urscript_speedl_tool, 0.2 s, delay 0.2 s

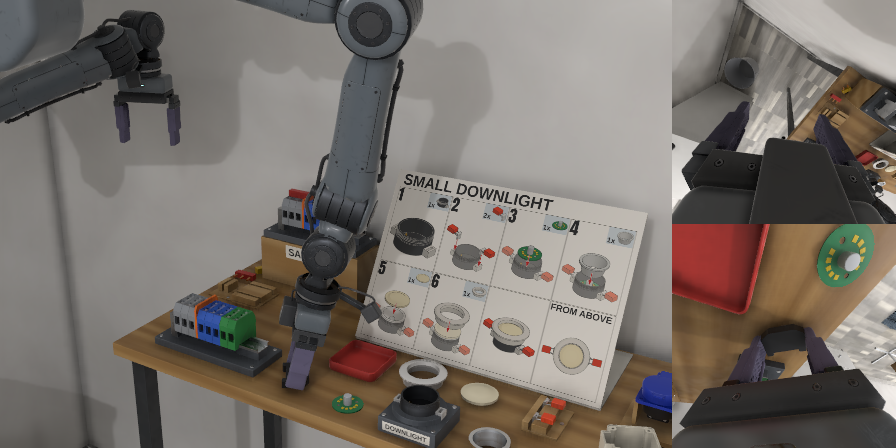R -62 686 1154, -25 97 0, 3 1 -100, 55. L -368 439 1623, 0 100 0, 98 0 -20, 94. Base. Camera 707, 0 36 93, 100 0 0

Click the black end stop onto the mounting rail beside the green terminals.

speedl(in_tool([-0.053, -0.051, -0.069, 0.75, -0.16, -1.14]), a=5) # right
rq_move(132) # right
speedl(in_tool([0.000, 0.000, 0.000, 0.00, 0.00, 0.00]), a=5) # left
rq_move(0) # left
set_base([0.000, 0.000, 0.00])
